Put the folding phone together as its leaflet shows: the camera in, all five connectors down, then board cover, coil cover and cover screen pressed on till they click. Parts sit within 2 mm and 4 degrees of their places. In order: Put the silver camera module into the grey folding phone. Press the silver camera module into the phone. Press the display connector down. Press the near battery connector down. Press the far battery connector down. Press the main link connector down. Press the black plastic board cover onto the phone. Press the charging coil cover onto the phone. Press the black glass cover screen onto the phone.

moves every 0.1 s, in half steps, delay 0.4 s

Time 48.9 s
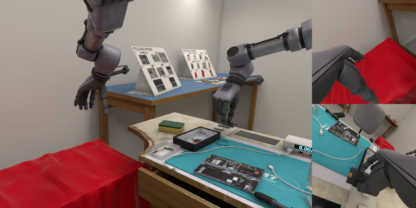C513 R569558445500600500422500437017t514526624i523571626m505545563r488543556l472540551e630471410 L447550454500600500572500431096t515512623i526395624m505394625r484394622l460398603e478463364

R467504405498496500500
R467510405
R467516407500496500500
R472522420
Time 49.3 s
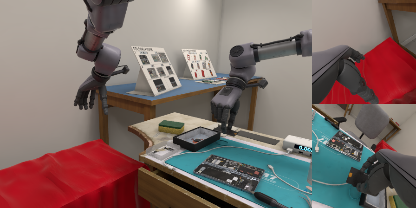C513 R561558423500600501424501435017t514526624i523571626m505545563r488543556l472540551e631476393 L447550454500600500572500431096t515512623i526395624m505394625r484394622l460398603e478463364

R477522436498498500500
R485518456498498500500
R491512474500498500500
R497506487
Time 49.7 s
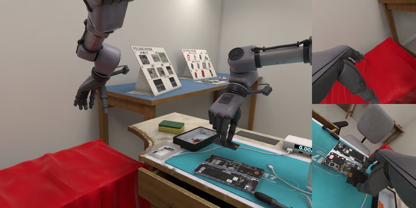C513 R554560403500600500426500433017t514526624i523571626m505545563r488543556l472540551e622482369 L447550453500600500572500431096t515512623i526395624m505394625r484394622l460398603e478463364

hold
hold
hold
R500514502
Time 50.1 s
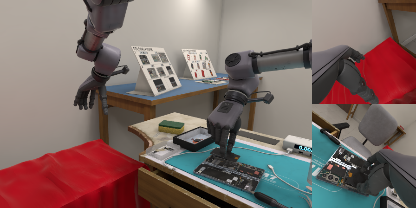C513 R552564394500600500427500432017t514526624i523571626m505545563r488543556l472540551e614484357 L447550454500600500572500431096t515512623i526395624m505394625r484394622l460398603e478463364

R500528502500502500500
R500526502
R500516500
R500512500
R500510500
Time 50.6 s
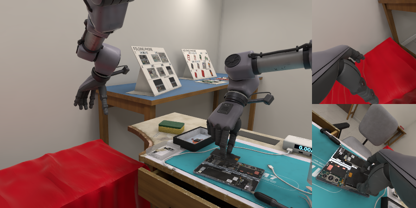C513 R551565394500600500427500432017t514526624i523571626m505545563r488543556l472540551e613484357 L447550454500600500572500431096t515512623i526395624m505394625r484394622l460398603e478463364

R500512500
R500516500
R500520500
R500524500
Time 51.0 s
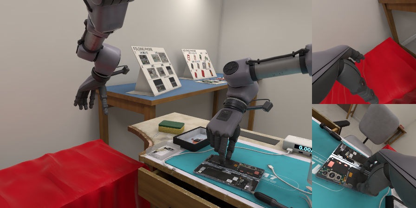C513 R551570394500600500426500433017t514526624i523571626m505545563r488543556l472540551e611485358 L447550454500600500572500431096t515512623i526395624m505394625r484394622l460398603e478463364

hold
hold
R500512498
R500504498
R500502500
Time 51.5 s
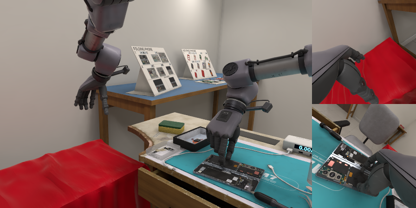C513 R551570394501600499426500433017t514526624i523571625m505545563r488543556l472540551e611485358 L447550454500600500572500431096t515512623i526395624m505394625r484394622l460398603e478463364

hold
R500502500
hold
Rt501509498l500501500
R500498500t501504499i500495499m500500502r500499502l500500502
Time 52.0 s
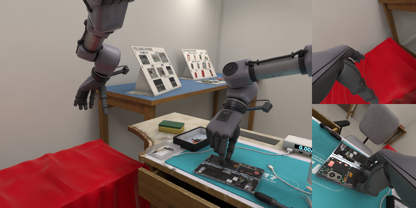C513 R551570394501600499426500433017t514526624i523571625m505545563r488543556l472540551e611485358 L447550454500600500572500431096t515512623i526395624m505394625r484394622l460398603e478463364

R500492500t501496500i500502500m500499507r500497506l501498505
R500482500t501490500i501506500m500499508r500499507l500499506
R503476503t501489500i501508500m500500506r500500507l500499505
R512472513m500500505r500499505l500499504
R525472526t500497500i500502500
R540470543500502500500
R551470556
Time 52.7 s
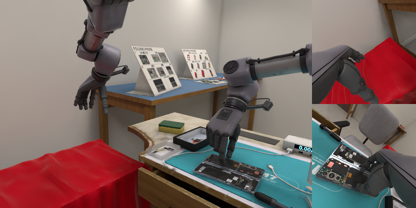C513 R551568394500600500426500433021t515522624i523573625m505544569r489541561l473538555e612484357 L447550454500600500572500431096t515512623i526395624m505394625r484394622l460398603e478463364

R559476566500502500500
R563484569
R563492569500504500500
R563498571
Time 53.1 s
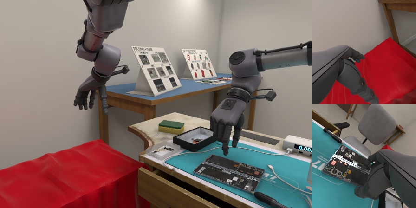C513 R556562400500600500426500433031t515515624i523578625m505544574r489540566l473537559e621481364 L447550454500600500572500431096t515512623i526395624m505394625r484394622l460398603e478463364

R565502571
R565502571500502500500
R565502571
R563504569502502500500
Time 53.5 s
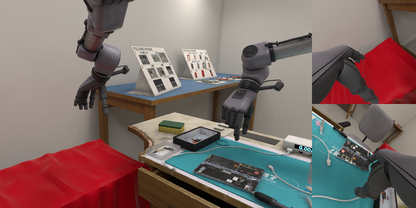C513 R570558414501600500424501435031t515515624i523578625m505544574r489540566l473537559e638470386 L447550454500600500572500431096t515512623i526395624m505394625r484394622l460398603e478463364

R561514568
R559522566500502500500
R550528554
R540530541500502500500
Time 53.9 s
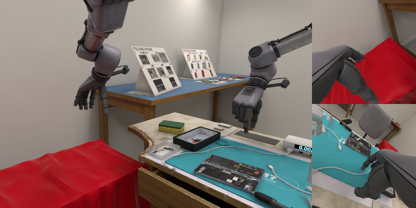C513 R584558430501600500423500436031t515515624i523578625m505544574r489540566l473537559e645458406 L447550454500600500572500431096t515512623i526395624m505394625r484394622l460398603e478463364

R527526528
R515516516500502498500
R507508508
hold
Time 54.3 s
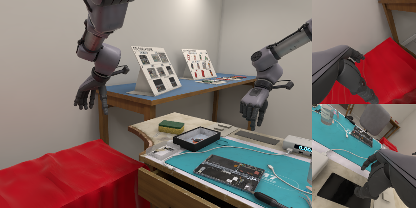C513 R597562445500600500423500437031t515515624i523578625m505544574r489540566l473537559e642457414 L447550454500600500572500431096t515512623i526395624m505394625r484394622l460398603e478463364

hold
hold
R502516500
R502530498500500502500
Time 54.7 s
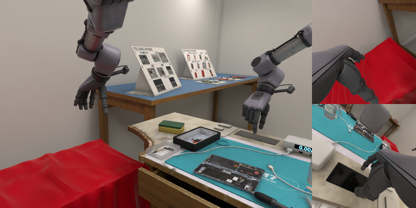C513 R601566449500600500421500438031t515515624i523578625m505544574r489540566l473537559e639460414 L447550454500600500572500431096t515512623i526395624m505394625r484394622l460398603e478463364

R497528497
R498520500
R502512500
R500506500
R500504500
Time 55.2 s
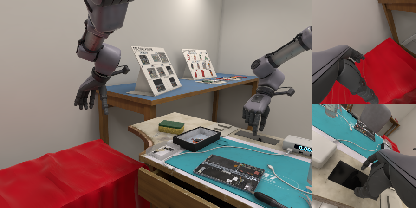C513 R601569449500600500421500438031t515515624i523578625m505544574r489540566l473537559e636464413 L447550454500600500572500431096t515512623i526395624m505394625r484394622l460398603e478463364

hold
hold
Rt500504500i500497500
Rt500506500i500495500
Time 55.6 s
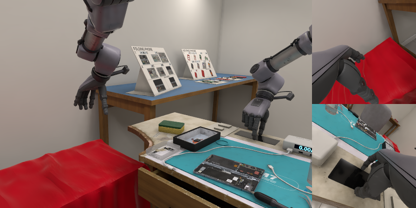C513 R601572449500600500422500438031t515515624i523578625m505544574r489540566l473537559e634467413 L447550454500600500572500431096t515512623i526395624m505394625r484394622l460398603e478463364

hold
Ri500495500
Rt500504500i500500501
Rt500502500i500497500
Rt500506499i499493499m500500498r500501498l500500498
Rt500508498i499491498m500500497r500500497
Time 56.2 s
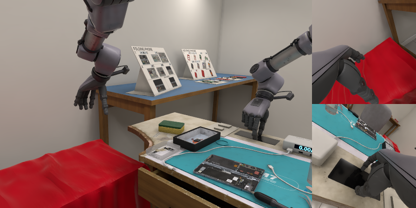C513 R601572449500600500422500438027t515518624i523576626m505544574r489540566l473537559e634467413 L447550454500600500572500431096t515512623i526395624m505394625r484394622l460398603e478463364

Rm500500497r500500497l500500497
Rm500500497r500500497
Rm500500497r500500497l500500498
Rm500500497r500500497l500500498
hold
R500498500m500500497r500501497l500501498
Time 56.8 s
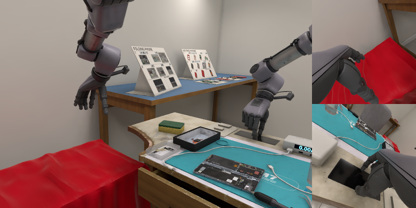C513 R601572449500600500421500438026t515518624i523576626m505544571r489540563l473537557e634467413 L447550454500600500572500431096t515512623i526395624m505394625r484394622l460398603e478463364

R500490500
R500478500t501508499m500500497r500501498l500501498
R500468500
R497456503500504500500m500501498r500501499l500501498
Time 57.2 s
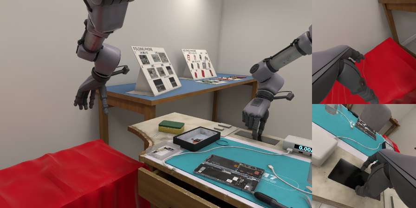C513 R601572449500600500421500438026t515518624i523576626m505544568r489540559l473537554e634467413 L447550454500600500572500431096t515512623i526395624m505394625r484394622l460398603e478463364

R486440507500512500500
R475432511500520500500
R465434513500526500500
R461444512500528502500
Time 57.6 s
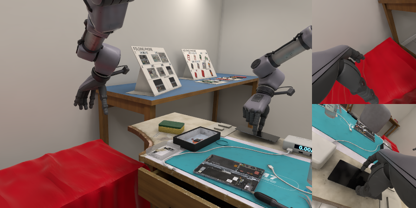C513 R600567449500600500421500438026t514518624i523576626m505544565r488541557l473539552e637462414 L447550454500600500572500431096t515512623i526395624m505394625r484394622l460398603e478463364

R465456511500526502500
R478474508500518502500
R491490502500508500500
hold
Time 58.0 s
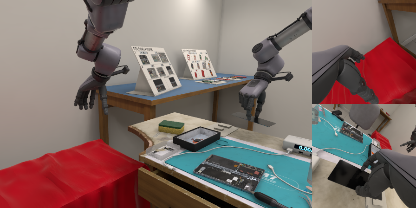C513 R594552451501600500412501452027t514518624i523576626m505545564r488542556l472539551e645446421 L447550454500600500572500431096t515512623i526395624m505394625r484394622l460398603e478463364

R500500500
R500500502500500502500
hold
hold
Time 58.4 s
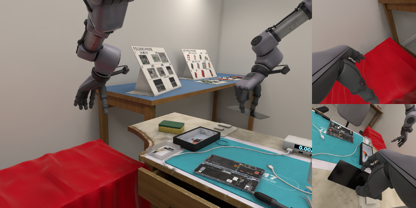C513 R590548452501600500408501462027t514518624i523576626m505545564r488542556l472539551e646436428 L447550454500600500572500431096t515512623i526395624m505394625r484394622l460398603e478463364

hold
B501502498
B504509490
B508519480
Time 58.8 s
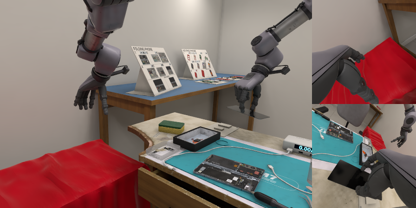C513 R590548453500600500408500462027t514518624i523576626m505545564r488542556l472539551e646436428 L447550454500600500572500431096t515512623i526395624m505394625r484394622l460398603e478463364

B513528470
B517537460
B521544451
B524550445
B527553441
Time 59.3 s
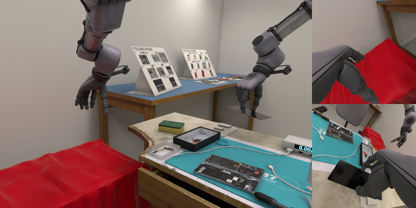C513 R590547450500600500406500465027t514518624i523576626m505545564r488542556l472539551e644436423 L447550455500600500570500429096t515512623i526395624m505394625r484394622l460398603e476463365

B529557437
B529558435
B529559435
B529558435
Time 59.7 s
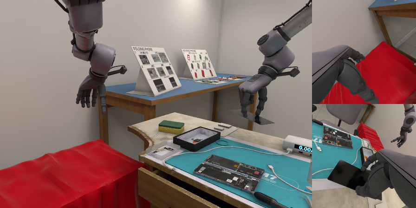C513 R587548435500600500402500478027t514518624i523576626m505545564r488542556l472539551e637436401 L445550461500600500559500420096t515512623i526395624m505394625r484394622l460398603e461463368

B527554440
B525550445
B522545450
B519538457
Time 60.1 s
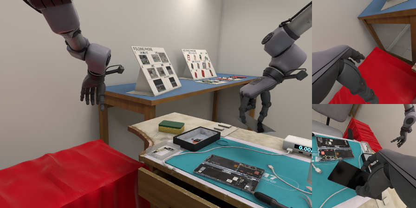C513 R578548417500600500400500498027t514518624i523576626m505545564r488542556l472539551e621436374 L445550470500600500542500409096t515512623i526395624m505394625r484394622l460398603e442463375

B514529468
B510521477
B505512487
hold
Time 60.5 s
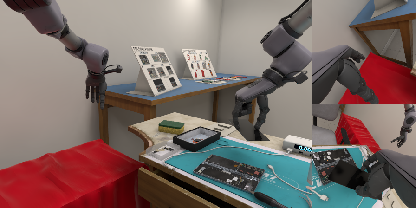C513 R568548402500600500401500516027t514518624i523576626m505545564r488542556l472539551e602436353 L446550478500600500526500403096t515512623i526395624m505394625r484394622l460398603e427463385

hold
hold
hold
hold
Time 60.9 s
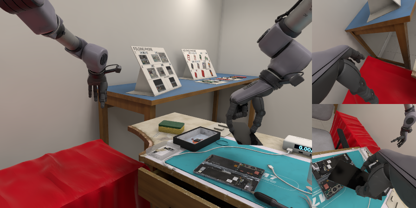C513 R563548397500600500403500523027t514518624i523576626m505545564r488542556l472539551e593436345 L447550481500600500519500402096t515512623i526395624m505394625r484394622l460398603e421463390

hold
R497500505500510500500
R493500513500522500500
R491500521500532500500
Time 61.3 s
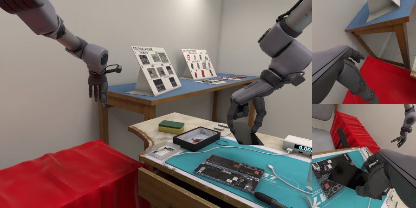C513 R563548397500600500403500523027t514518624i523576626m505545564r488542556l472539551e594436345 L447550481500600500519500402096t515512623i526395624m505394625r484394622l460398603e421463390

R490500527500536500500
R488500526500536500500
R486500528500536500500
R488500526500536500500
